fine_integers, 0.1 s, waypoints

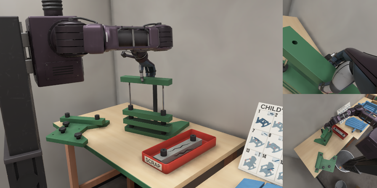R 490 167 1046, -1 -2 -100, 84 54 -1, 43, tips 13 10 105, 18 66 105, 4 66 106, -11 66 102, -23 64 91. Base. Camera -93 -900 1290, 45 86 -26, 88 -47 -4
48963,16673,104638,15121,27490,-280,4322,1252,992,10459,1762,6568,10516,355,6580,10581,-1083,6555,10218,-2342,6410,9142,0,0,0

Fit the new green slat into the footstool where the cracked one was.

48982,16629,104027,15117,27491,-278,2898,1068,2800,10160,1739,5786,10410,392,6089,10504,-1148,6305,10231,-2310,6209,9147,-10,2,0
